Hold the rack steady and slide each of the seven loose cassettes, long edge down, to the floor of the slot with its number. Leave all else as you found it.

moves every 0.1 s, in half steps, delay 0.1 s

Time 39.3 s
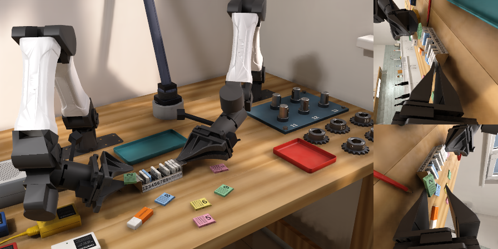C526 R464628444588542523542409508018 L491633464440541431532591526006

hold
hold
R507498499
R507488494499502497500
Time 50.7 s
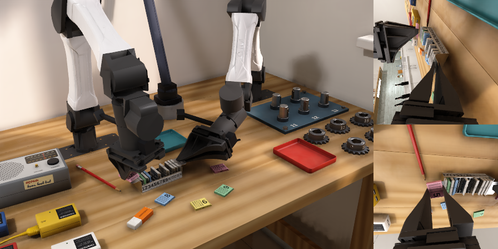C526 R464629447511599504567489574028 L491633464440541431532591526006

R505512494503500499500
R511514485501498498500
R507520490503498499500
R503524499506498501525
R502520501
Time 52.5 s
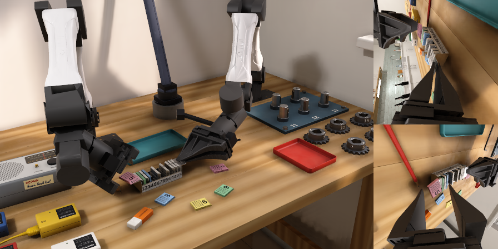C526 R461629447563571533550431553053 L491633464440541431532591526006

R503490499529514445500
R503494499
R508498506512504479500
R512500512506500487500
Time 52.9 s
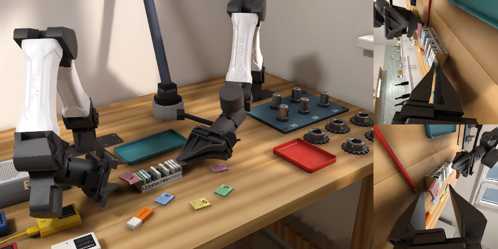C526 R460629448582543538531412535053 L491633464440541431532591526006

R512502512503498493500
R510504511504498495500
hold
hold
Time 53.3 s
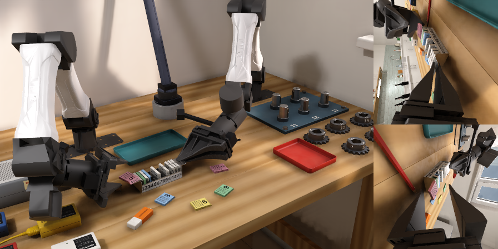C526 R460629449582541538528411535053 L491633464440541431532591526006

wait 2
R501492503501498498500
R498484499497498501500
R497482497
R497482497497496503460
R497484497495496502460
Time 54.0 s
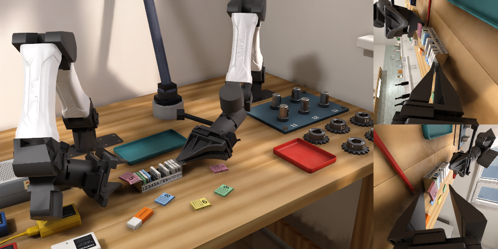C526 R460628449582541539528411535052 L491633464440541431532591526006

R496486494495496502460
R497488497495498502480
hold
hold
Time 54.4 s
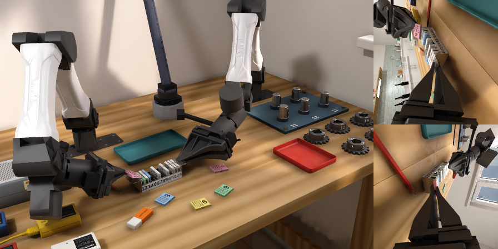C526 R460628449582541539528411535005 L491633464440541431532591526006

hold
R496486498
R496484498
R497480503497500512500
R497476507497502525500
R498466505491508544500
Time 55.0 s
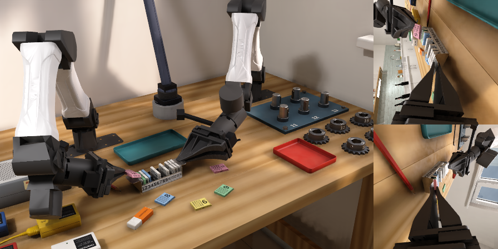C526 R460627449582542539529411536005 L491633464440541431532591526006

R504462502483512561500
R512470499472518575500
R519480491463524586500
R526492492456528592500
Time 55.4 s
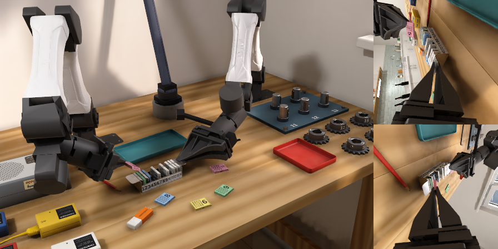C526 R462620450570564531549424544005 L491633464440541431532591526006

R530498492454532596500
R530498492451534597500
R531494494450534596500
R530496503451532592500
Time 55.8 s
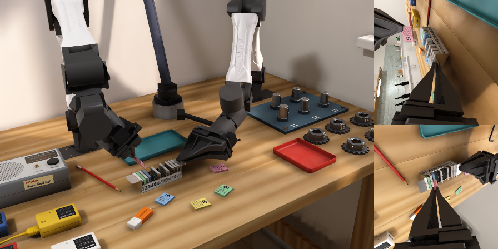C526 R468619452547587516570452553005 L491633464440541431532591526006

R527500508456526586500
R528498506465516567500
R528498502473508545500
R517512501486504531500
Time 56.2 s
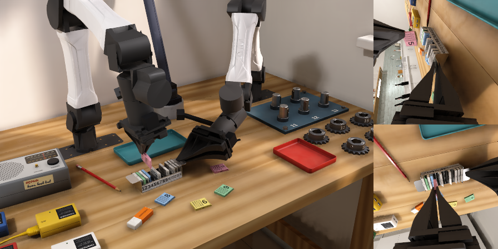C526 R474619456517599498582487555005 L491633464440541431532591526006

R503528503
R495528502
R494522499
hold
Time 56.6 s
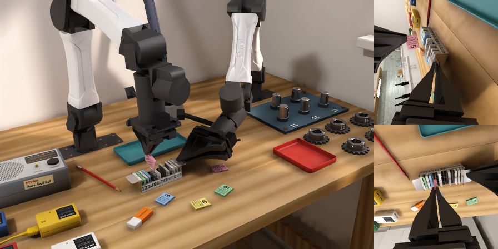C526 R476620456508599494583496555005 L491633464440541431532591526006

R495518502500502504500
hold
R497514501
hold
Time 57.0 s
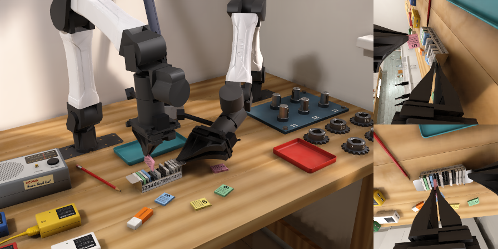C526 R475621456507600494583497555005 L491633464440541431532591526006

R501510498496500498500
R502508496494500495500
R499514493492500494500
R494518489491500496500
R492528490494500499500
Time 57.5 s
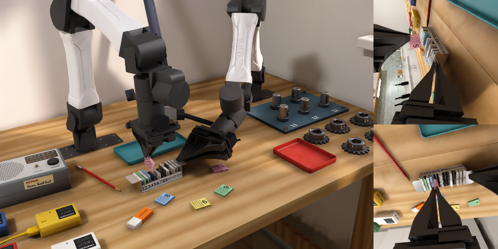C526 R475623456508599494583497555005 L491633464440541431532591526006

R493536492497500501500
R493536492
R492534494500498504500
R492528494
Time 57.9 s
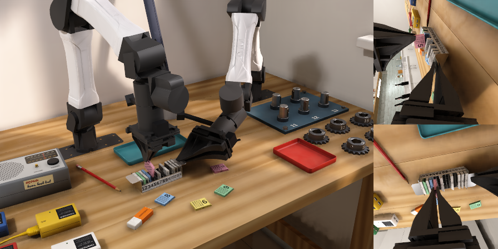C526 R475626456508599493584497555005 L491633464440541431532591526006

R491524496
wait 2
R484516491498500505500
R483514484494500508500
R487510476484498501500
R495506472472498494500
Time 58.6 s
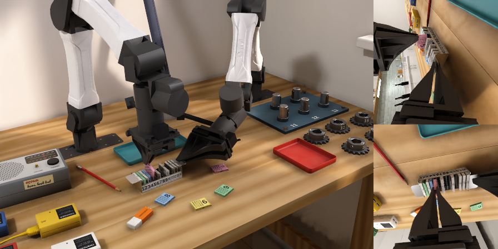C526 R474627456508599493583497555005 L491633464440541431532591526006

R504506473463500485500
R511500476458504476500
R512498479455504473500
R510502483459506475500
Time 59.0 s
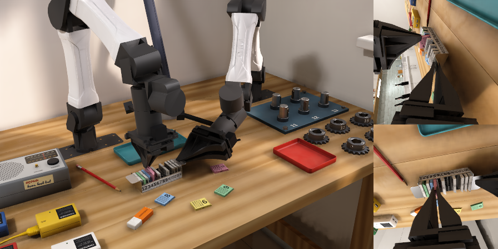C526 R474628455512598487583497556005 L491633464440541431532591526006

R503510493469504481500
R497514501479504488500
R497512503487502494500
hold
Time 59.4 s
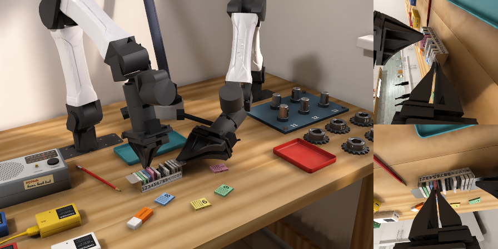C526 R474629456521595475583496556005 L491633464440541431532591526006

hold
R498500499496502498510
R499494497498502499508
R497480497
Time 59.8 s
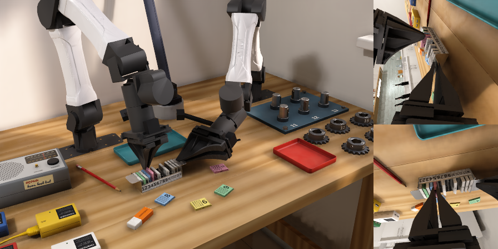C526 R474630457522594473583496556012 L491633464440541431532591526006

R502466496499496502500
R513464491502470510500
R529464480505438518530
R550474463504404524500
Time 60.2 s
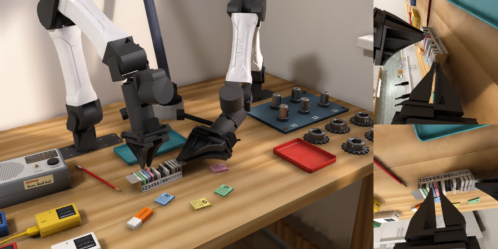C526 R474628456522594474582497558014 L491633464440541431532591526006

R565496455508378530500
R572510454510364535500
R573514450512358536500
R574510444511356534500
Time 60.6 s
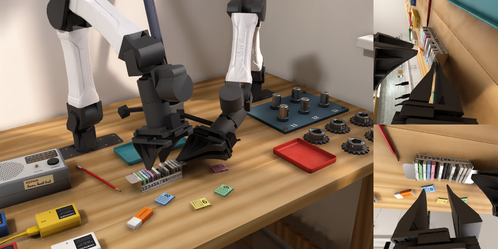C526 R483626449520597484552503586044 L491633464440541431532591526006

R573508441511358534500
R569508437509362533500
R565510435507370534500
R560520442506390529500
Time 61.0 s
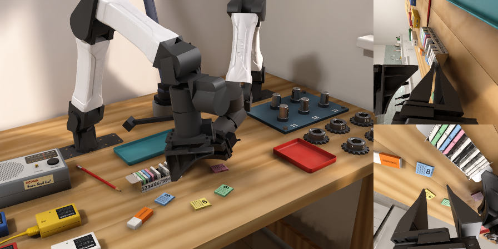C526 R494626441514599494505506600044 L491633464440541431532591526006

R553532452504414524500
R537546467
R520556481501464512500
R508550493
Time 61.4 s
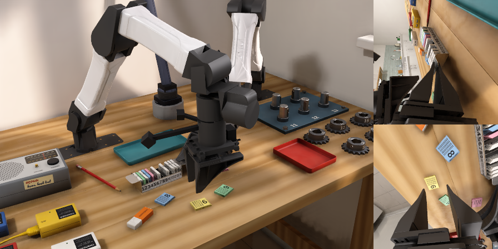C526 R503629433507600499465504594044 L491633464440541431532591526006

R502536496499488506500
hold
hold
hold
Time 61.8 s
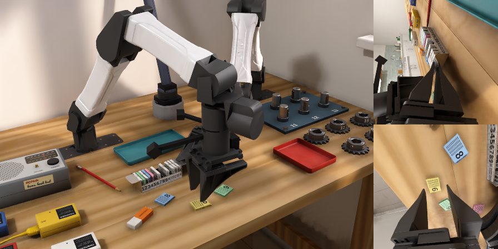C526 R504633432505600500458502591044 L491633464440541431532591526006

hold
R503526499
R506534496498496504500
R506546496
R504558495499494506500
R501560498
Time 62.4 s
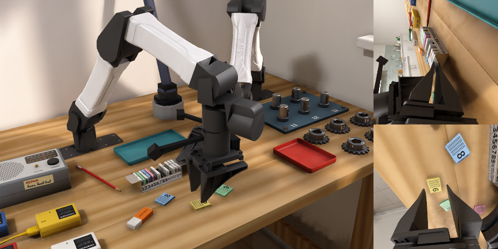C526 R504634431505600499458503591044 L491633464440541431532591526006

R497556503
R494548504501496507500
R497536503501496507481
R497528501
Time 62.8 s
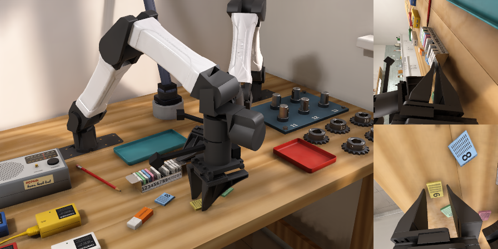C526 R504639431504600500458502591044 L491633464440541431532591526006

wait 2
R496522505
R498500504500496504496
R501474503499496502500
R498458504
R496442505499498502500
